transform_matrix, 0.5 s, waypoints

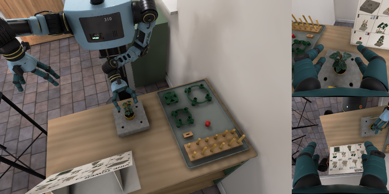R 443 -251 446, 0 0 -100, 0 100 0, 112, tips 19 -66 131, 19 66 131, -19 66 131, -19 -66 131. L 424 54 173, 83 26 -50, 30 -95 0, 80, tips 18 48 131, 19 -48 131, -19 -48 131, -19 48 132. Base. Camera 960 114 951, -59 4 -81, 16 99 -6
right matrix: -1.000 0.000 -0.003 0.443 0.000 1.000 0.000 -0.251 0.003 0.000 -1.000 0.446; gripper: 0.112; thumb: 0.019 -0.066 0.131; index: 0.019 0.066 0.131; middle: -0.019 0.066 0.131; ring: -0.019 -0.066 0.131
left matrix: 0.480 0.297 0.825 0.424 0.149 -0.955 0.257 0.054 0.864 0.000 -0.503 0.173; gripper: 0.080; thumb: 0.018 0.048 0.131; index: 0.019 -0.048 0.131; middle: -0.019 -0.048 0.131; ring: -0.019 0.048 0.132
base: 0.000 0.000 0.000

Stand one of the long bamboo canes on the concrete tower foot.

right matrix: -1.000 0.000 -0.003 0.443 0.000 1.000 -0.001 -0.251 0.003 -0.001 -1.000 0.445
left matrix: 0.531 0.237 0.813 0.512 0.128 -0.972 0.199 0.079 0.837 -0.002 -0.547 0.212; gripper: 0.056; thumb: 0.018 0.035 0.131; index: 0.019 -0.037 0.131; middle: -0.019 -0.036 0.131; ring: -0.019 0.036 0.132
